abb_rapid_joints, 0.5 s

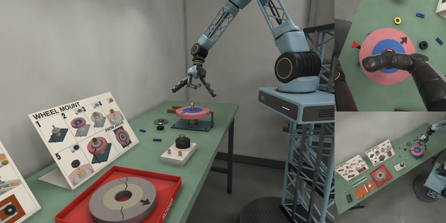R joints 77 28 36 120 15 48 -46, 488 -278 196, 20 45 -87, 98 -17 14, 152, tips 0 -116 162, 30 -25 120, 0 126 156, -30 126 155. Torso joints 555. Camera 636 943 439, 2 -96 -27, -100 0 -6
MoveAbsJ [77.3,28.4,36.5,119.9,15.1,47.5,-46.2], vmax, fine, tool0;
g_MoveTo 152.3;
Set_thumb [0.0,-115.7,161.9];
Set_index [30.3,-25.3,119.5];
Set_middle [0.0,126.0,155.6];
Set_ring [-30.3,126.3,155.5];
Set_torso [555.2];

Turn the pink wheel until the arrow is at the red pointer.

MoveAbsJ [61.8,23.4,36.1,125.1,-21.4,37.9,-5.5], vmax, fine, tool0;
Set_thumb [0.0,-116.1,161.2];
Set_index [30.3,-25.7,119.9];
Set_ring [-30.3,127.4,154.4];
